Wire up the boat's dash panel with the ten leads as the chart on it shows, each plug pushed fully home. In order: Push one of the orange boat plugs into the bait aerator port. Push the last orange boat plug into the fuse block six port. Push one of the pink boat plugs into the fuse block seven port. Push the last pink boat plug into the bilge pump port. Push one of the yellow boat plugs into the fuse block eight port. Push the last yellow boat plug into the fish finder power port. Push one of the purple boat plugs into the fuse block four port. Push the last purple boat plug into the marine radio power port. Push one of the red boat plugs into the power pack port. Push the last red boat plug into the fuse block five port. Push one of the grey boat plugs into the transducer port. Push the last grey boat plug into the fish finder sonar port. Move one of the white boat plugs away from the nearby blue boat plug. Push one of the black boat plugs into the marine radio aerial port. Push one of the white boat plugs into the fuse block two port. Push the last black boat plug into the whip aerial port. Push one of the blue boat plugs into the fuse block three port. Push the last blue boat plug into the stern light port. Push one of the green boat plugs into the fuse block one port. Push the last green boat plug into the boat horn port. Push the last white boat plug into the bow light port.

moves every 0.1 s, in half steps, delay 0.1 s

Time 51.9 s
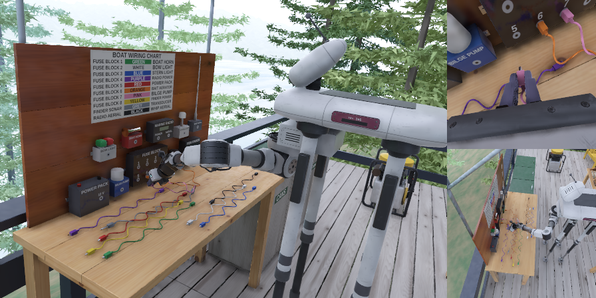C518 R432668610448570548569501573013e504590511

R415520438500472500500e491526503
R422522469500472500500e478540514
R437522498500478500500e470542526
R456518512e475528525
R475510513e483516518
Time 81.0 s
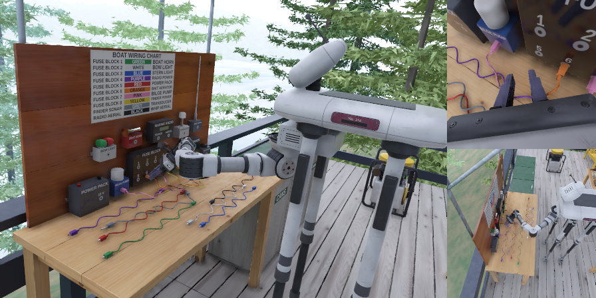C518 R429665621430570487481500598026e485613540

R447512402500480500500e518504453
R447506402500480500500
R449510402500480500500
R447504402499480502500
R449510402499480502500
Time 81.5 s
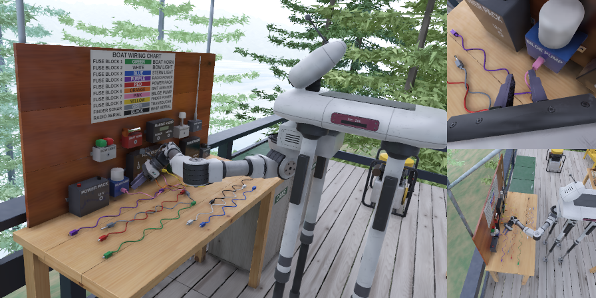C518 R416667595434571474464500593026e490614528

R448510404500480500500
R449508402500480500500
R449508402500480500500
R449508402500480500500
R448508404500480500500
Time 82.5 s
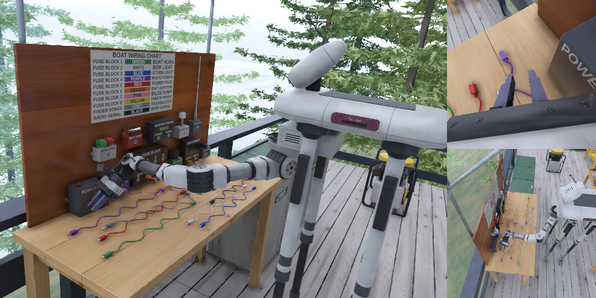C518 R389671545448570452433500574026e494617522

R486502468499484502500
R494500487
R499500497
hold
hold
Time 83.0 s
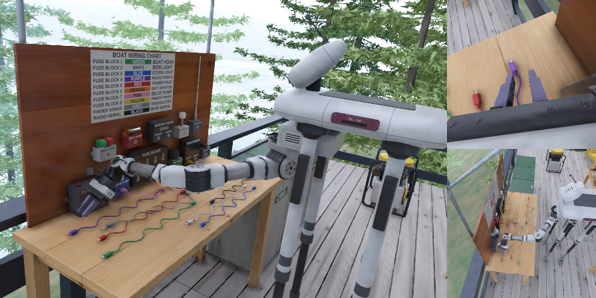C518 R385672536452570447425499566026e492618526

R494510479500494500503
R491520459500486500500
R488528449499484497500
R488532454499486497500
R491536465500490500500
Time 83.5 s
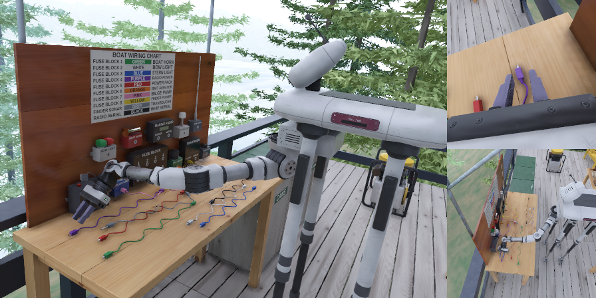C518 R383676528458570442420501559029e491620528

R494538479
R496526492
R499510497
hold
R500500500500500500483
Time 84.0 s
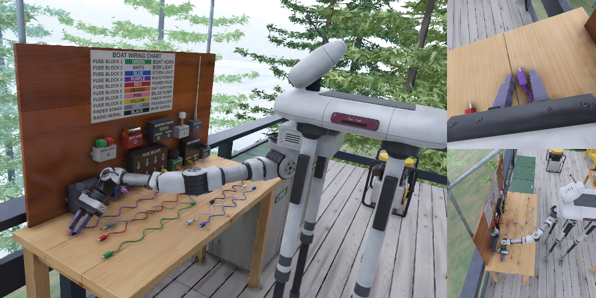C518 R382683524460570441418500557029e490624531

R500500500
hold
hold
hold
hold
hold
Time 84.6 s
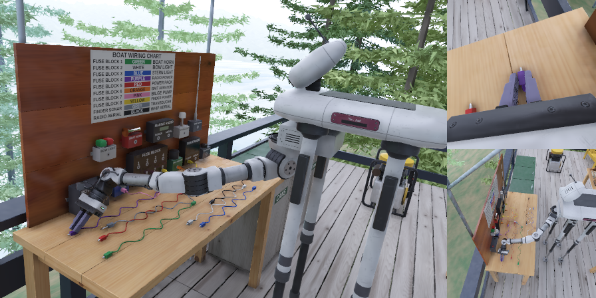C518 R382682524460570441418500557014e490624531

R500506500
R500510500
R500514500
R500518500
R500518500
R500512500
R500510500501500498493
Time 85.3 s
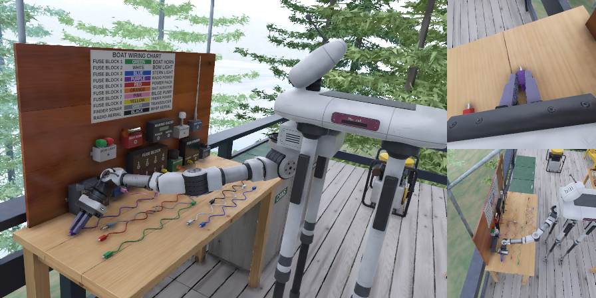C518 R382684524459570441418500557014e490625531

R500510500501500498493
R500510500501500498493
hold
hold
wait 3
R505494497500512500500
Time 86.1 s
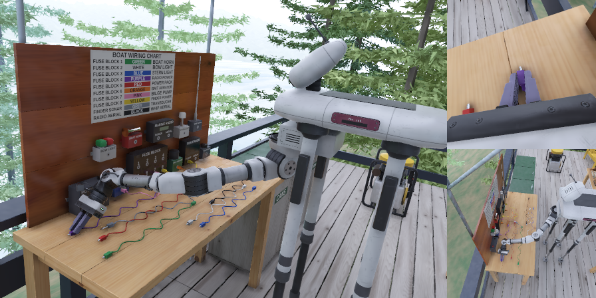C518 R382684524460570441418501557013e490625532

R509474497500522500500
R519448500502528501500
R529432514503528499500
R540436543501528498500
R546450577500528500500
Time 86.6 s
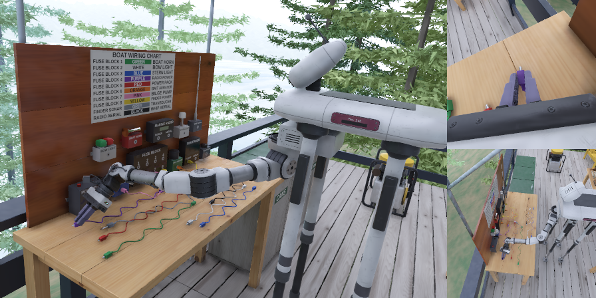C518 R387673526449570451431500572013e497619518

R549468599500528500500
R546478606500526500500
R545484610501526498500
R543486610501528498500
R545486610500528500500
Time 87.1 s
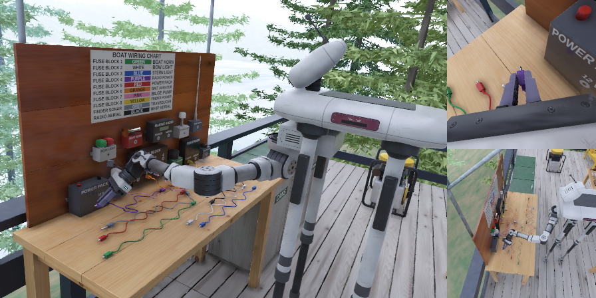C518 R399666552438570465451500587013e501614512

R545486610500528500500
R545486610500528500500e485484518
R545488610501528498500
R548488609501528498500
R550486608500528500500
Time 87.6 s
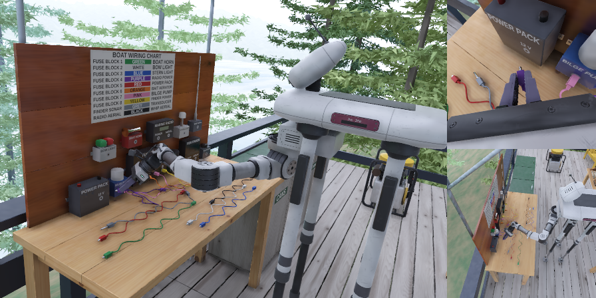C518 R411662581432570481474500597013e498611515

R553486606500526500500
R555486605500526500500
R558486604500528500500
R561486601500528500500
R563486601501528498500e479490537
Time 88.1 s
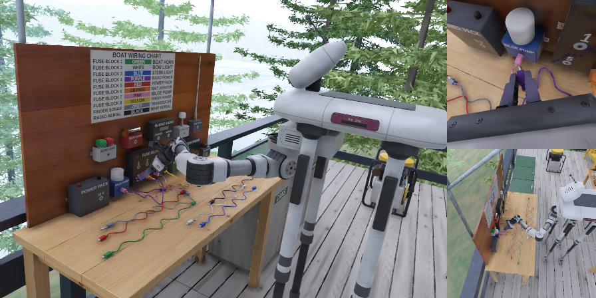C518 R425658609429570499499501600013e493610523

R563486600501528498500e480486542
R563486600500528500500
R565488600500528500500
R563482601500528500500
R563486601500528500500
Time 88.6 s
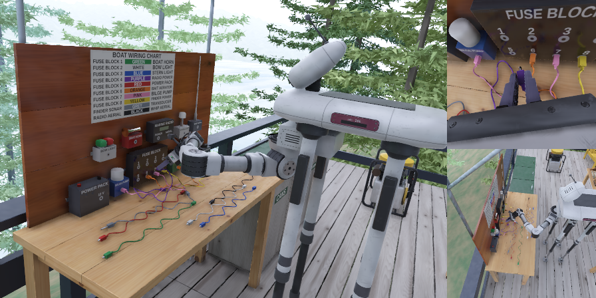C518 R443654638431571518526501597013e486608537

R558490604500528500500
R547494605501528498500e482494572
R519504593503526499500
R490514573502524501500
R474520546502516501500
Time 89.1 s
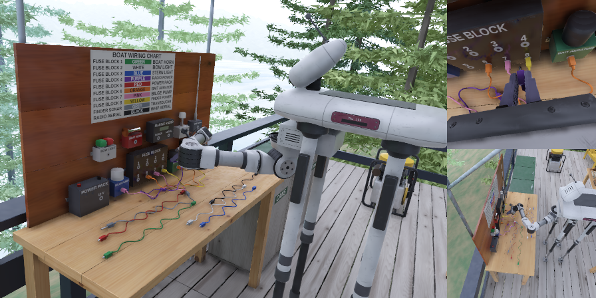C518 R452653661437571532546500589013e483607551

R473516525
R484508509500502500500
hold
hold
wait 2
R485498506
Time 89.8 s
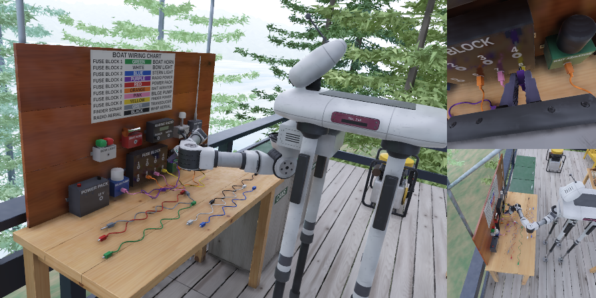C518 R448656665439571536551501586013e482609555

R471496511501500503500
R470496513
R480498510
R489498509
R491500508
